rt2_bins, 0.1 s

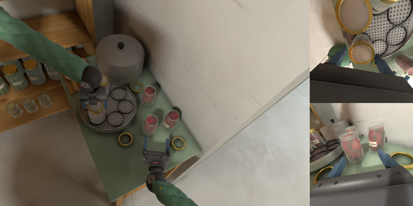R 769 -86 883, 80 57 -17, 58 -81 0, 96. L 670 225 981, 0 0 -100, 70 -71 0, 85. Base. Camera 374 -191 1811, 51 22 -83, 61 -78 16

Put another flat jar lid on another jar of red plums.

0 130 132 131 128 128 142 37 130 133 141 128 128 134 58 128 128 128
